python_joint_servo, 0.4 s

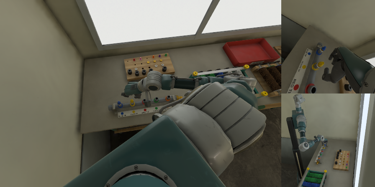R joints -9 58 -29 128 43 -45 -5, 339 -136 132, 5 2 -100, 64 77 5, 18, tips 17 24 107, 17 70 108, 6 44 73, -10 41 63, -22 40 57. Torso joints 907. Base. Head -34 66. Camera 100 -38 755, 34 -23 -91, -57 -82 0
arm.servo_j([-0.156, 1.016, -0.502, 2.238, 0.759, -0.777, -0.083])
arm.gripper.move(0.018)
arm.move_thumb(0.017, 0.024, 0.107)
arm.move_index(0.017, 0.070, 0.108)
arm.move_middle(0.006, 0.044, 0.073)
arm.move_ring(-0.010, 0.041, 0.063)
arm.move_little(-0.022, 0.040, 0.057)
torso.move(0.907)
base.move(0.000, 0.000, 0.000)
head.move(-0.602, 1.151)

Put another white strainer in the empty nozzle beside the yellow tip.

arm.servo_j([0.047, 1.073, -0.528, 2.033, 1.085, -0.759, -0.308])
arm.move_ring(-0.010, 0.041, 0.065)
arm.move_little(-0.021, 0.040, 0.059)
